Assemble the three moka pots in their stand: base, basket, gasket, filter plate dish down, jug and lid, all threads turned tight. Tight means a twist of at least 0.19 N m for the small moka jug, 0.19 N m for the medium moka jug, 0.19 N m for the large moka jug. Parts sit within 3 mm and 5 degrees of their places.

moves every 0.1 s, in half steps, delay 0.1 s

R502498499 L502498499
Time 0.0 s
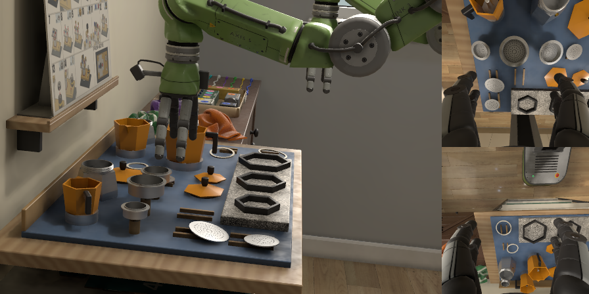C515 R565568667500600500488500401126t518426647i518574647m482574647r482426647e628530630 L489584568500600500512500599126t518574647i518426647m482426647r482574647e562531546

hold
Re495514504 Le500498500
hold
Re497512503
hold
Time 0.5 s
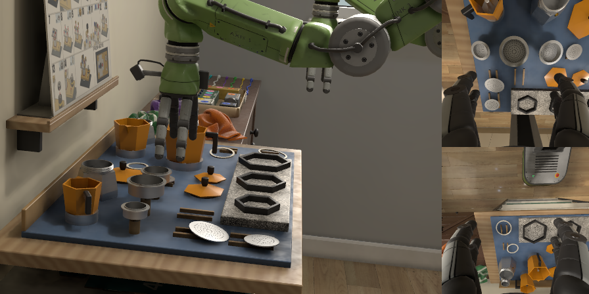C515 R565568667500600500488500401126t518426647i518574647m482574647r482426647e628532630 L489584568500600500512500599126t518574647i518426647m482426647r482574647e562531546

hold
hold
L503498497
hold
B503497500
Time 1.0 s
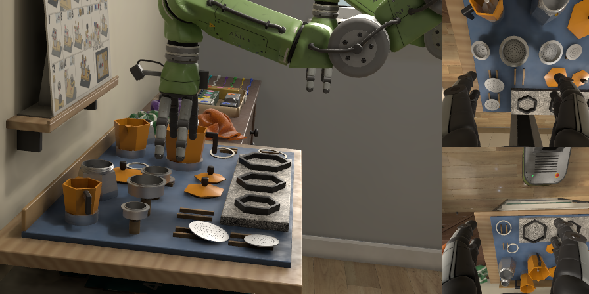C515 R565568667500600500488500401126t518426647i518574647m482574647r482426647e628532630 L489584568500600500512500599126t518574647i518426647m482426647r482574647e562531546

B512488500
B524477500
L496502507 B535468501
B540463501
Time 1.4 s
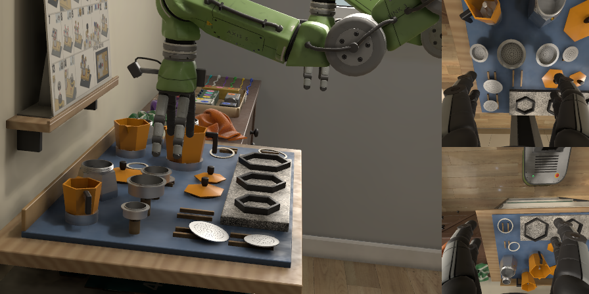C515 R563566670500600501488501401126t518426647i518574647m482574647r482426647e623532635 L486583571500600501512499599126t518574647i518426647m482426647r482574647e558531551

B541462500
B536465500
B527474500
B514486500
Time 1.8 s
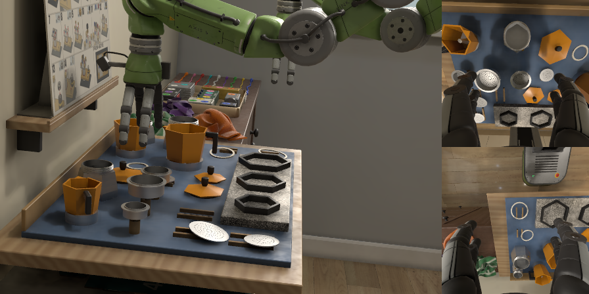C515 R545569690501600499488499401126t518426647i518574647m482574647r482426647e609532652 L469584591501600499512501599126t518574647i518426647m482426647r482574647e543531568

hold
hold
hold
hold
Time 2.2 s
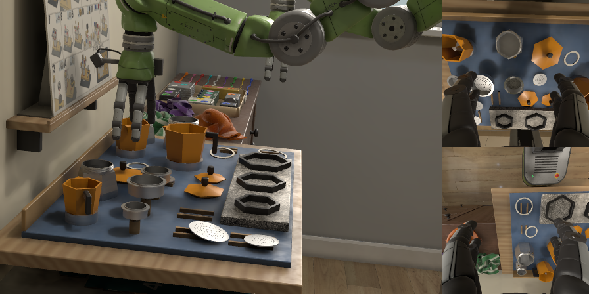C515 R544567693500600500488500401126t518426647i518574647m482574647r482426647e607532655 L468583594500600500512500599126t518574647i518426647m482426647r482574647e541532572

hold
hold
hold
hold
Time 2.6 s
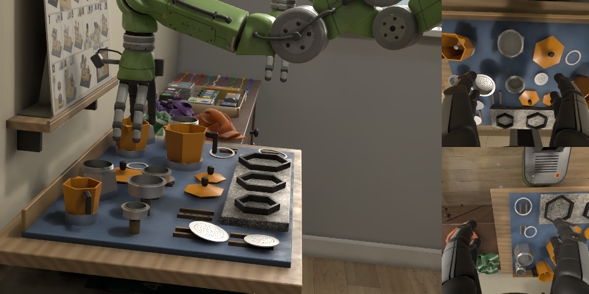C515 R543568693500600500488500401126t518426647i518574647m482574647r482426647e606532656 L467584594500600500512500599126t518574647i518426647m482426647r482574647e540531572

hold
hold
E502500
L500500500 E513498
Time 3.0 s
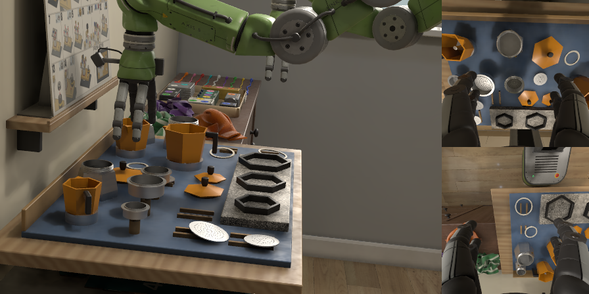C515 R544567693500600500488500401126t518426647i518574647m482574647r482426647e606532656 L467583594500600500512500599126t518574647i518426647m482426647r482574647e541531572

E529496
E537494
E530495
hold
